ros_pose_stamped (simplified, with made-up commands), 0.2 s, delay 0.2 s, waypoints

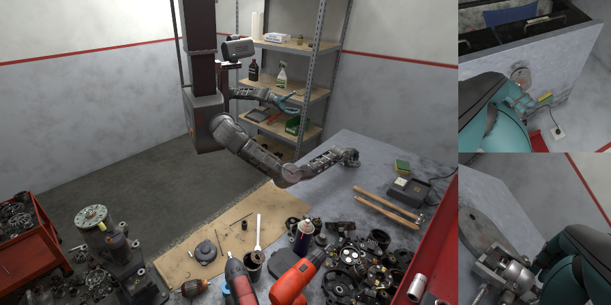R 768 -297 936, 49 -8 -87, 76 53 37, 38, tips 15 20 125, 21 73 125, 4 74 125, -12 74 122. L 571 35 1209, 74 -58 34, -27 22 94, 96, tips 15 12 123, 21 -106 124, 4 -106 125, -13 -107 122. Base. Camera -241 -1128 1768, 26 79 -56, 95 -32 -2
right_pose: {position: {x: 0.7681, y: -0.2966, z: 0.9359}, orientation: {x: 0.475, y: 0.842, z: 0.086, w: 0.240}}
right_gripper: {position: 0.0384}
right_thumb: {thumb_x: 0.0151, thumb_y: 0.0202, thumb_z: 0.1246}
right_index: {index_x: 0.0208, index_y: 0.0734, index_z: 0.1252}
right_middle: {middle_x: 0.0041, middle_y: 0.0737, middle_z: 0.1254}
right_ring: {ring_x: -0.0124, ring_y: 0.0740, ring_z: 0.1219}
left_pose: {position: {x: 0.5710, y: 0.0354, z: 1.2090}, orientation: {x: 0.515, y: 0.250, z: 0.357, w: 0.738}}
left_gripper: {position: 0.0960}
left_thumb: {thumb_x: 0.0150, thumb_y: 0.0120, thumb_z: 0.1231}
left_index: {index_x: 0.0211, index_y: -0.1056, index_z: 0.1242}
left_middle: {middle_x: 0.0040, middle_y: -0.1062, middle_z: 0.1253}
left_ring: {ring_x: -0.0126, ring_y: -0.1069, ring_z: 0.1215}
base: {forward: 0.0000, left: 0.0000, turn_left: 0.000}

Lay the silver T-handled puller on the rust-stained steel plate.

right_pose: {position: {x: 0.7672, y: -0.2972, z: 0.9360}, orientation: {x: 0.476, y: 0.842, z: 0.086, w: 0.240}}
right_gripper: {position: 0.0276}
right_thumb: {thumb_x: 0.0151, thumb_y: 0.0252, thumb_z: 0.1245}
right_index: {index_x: 0.0208, index_y: 0.0694, index_z: 0.1252}
right_middle: {middle_x: 0.0041, middle_y: 0.0676, middle_z: 0.1254}
right_ring: {ring_x: -0.0125, ring_y: 0.0666, ring_z: 0.1219}
left_pose: {position: {x: 0.5712, y: 0.0361, z: 1.2096}, orientation: {x: 0.515, y: 0.250, z: 0.357, w: 0.738}}
base: {forward: -0.0004, left: -0.0001, turn_left: 0.000}
